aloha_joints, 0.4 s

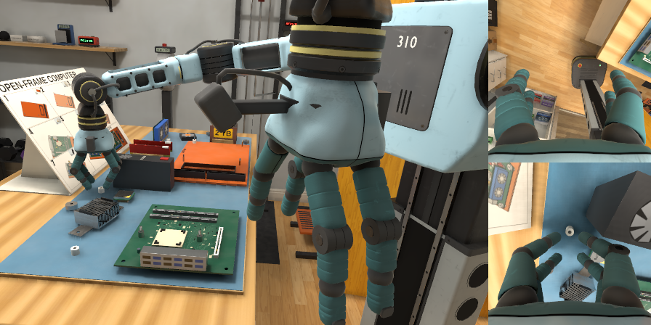R joints 76 41 -87 51 -95 79 17, 589 -369 48, 0 0 -100, -99 12 0, 24, tips 19 -20 131, 19 20 131, -19 20 131, -19 -20 131. L joints 105 68 -92 122 102 -97 145, 394 249 243, 0 0 -100, 0 -100 0, 112, tips 19 66 131, 19 -66 131, -19 -66 131, -19 66 131. Torso joints 747. Base. Camera 529 447 396, -34 -87 -35, -94 34 6
[1.839, 1.182, -1.600, 2.129, 1.773, -1.701, 2.530, 1.00, 0.019, 0.066, 0.131, 0.019, -0.066, 0.131, -0.019, -0.066, 0.131, -0.019, 0.066, 0.131, 1.322, 0.716, -1.510, 0.895, -1.655, 1.374, 0.298, 0.21, 0.019, -0.020, 0.131, 0.019, 0.020, 0.131, -0.019, 0.020, 0.131, -0.019, -0.020, 0.131, 0.747, 0.000, 0.000, 0.000]

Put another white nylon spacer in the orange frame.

[1.839, 1.182, -1.600, 2.129, 1.773, -1.701, 2.530, 1.00, 0.019, 0.066, 0.131, 0.019, -0.066, 0.131, -0.019, -0.066, 0.131, -0.019, 0.066, 0.131, 1.304, 0.704, -1.512, 0.873, -1.656, 1.354, 0.289, 0.21, 0.019, -0.020, 0.131, 0.019, 0.021, 0.131, -0.019, 0.019, 0.131, -0.019, -0.020, 0.131, 0.747, 0.000, 0.000, 0.000]
